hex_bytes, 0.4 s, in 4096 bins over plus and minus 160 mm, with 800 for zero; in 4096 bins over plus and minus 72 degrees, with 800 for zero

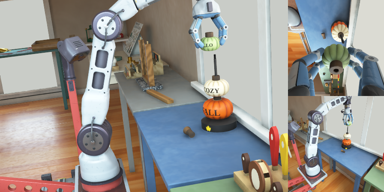R 212 191 1365, 2 98 -17, 99 1 17, 56, tips 19 -36 146, 18 36 146, -18 35 146, -18 -35 146. Camera 512, -3 25 97, 99 11 0

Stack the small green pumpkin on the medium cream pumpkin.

8F38FD84F8107FB842ACC800800800800800800800800800800800800
